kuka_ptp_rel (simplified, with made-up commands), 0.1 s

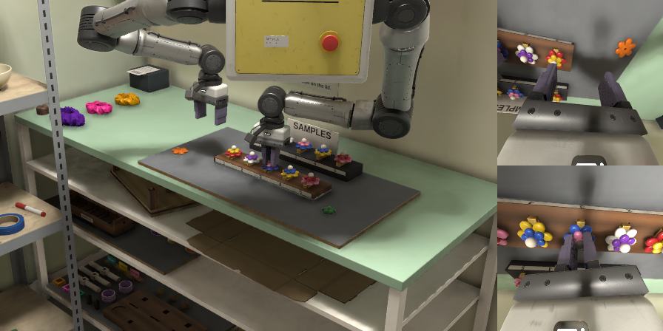R joints 27 11 -76 100 29 -95 103, 302 39 67, 0 0 -100, 43 90 0, 14. L joints 62 49 -97 115 60 -73 31, 401 217 157, 0 0 -100, 65 76 0, 70. Torso joints 511. Base. Camera -1465 89 836, 91 1 -41, 1 -100 1

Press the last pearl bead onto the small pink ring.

R: PTP_REL {A1 0.42, A2 0.07, A3 -0.14, A4 0.53, A5 0.41, A6 -0.44, A7 0.37}
R: GRIP(0.0)
L: PTP_REL {A1 -0.01, A2 -0.06, A3 0.00, A4 -0.07, A5 -0.01, A6 0.02, A7 0.00}
